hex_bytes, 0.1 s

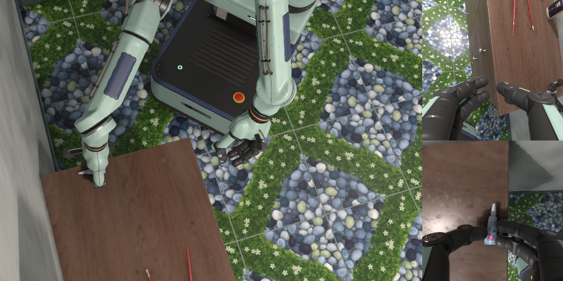R -179 1690 537, -7 99 -12, -23 10 97, 12, tips 0 -20 159, 15 15 159, -15 16 161. L 196 1568 547, -31 88 -35, -89 -40 -23, 13, tips 0 19 176, 15 -17 178, -15 -16 178. Camera 1697, 9 93 35, 100 -9 0

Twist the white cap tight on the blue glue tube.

801800805800800800E4A8007E880280081C80180081C801800800800800800800EB0800800800800800800800800800
